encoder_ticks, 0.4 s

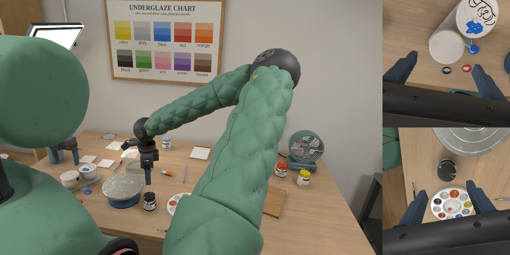R joints 117 5 -121 108 -69 57 145, 615 173 919, 0 0 -100, 83 56 0, 66. L joints 110 91 -115 119 87 -86 -139, 563 582 900, 0 0 -100, 22 -98 0, 94. Torso joints 607. Base. Camera -60 -326 1501, 83 38 -40, 43 -90 2
3382,2109,675,3273,1259,2701,3694,66,3299,3081,744,3406,3040,1071,469,94,607,0,0,2048

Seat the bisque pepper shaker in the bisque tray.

3383,2109,675,3273,1259,2700,3694,66,3299,3081,745,3409,3039,1071,472,94,607,0,0,2048
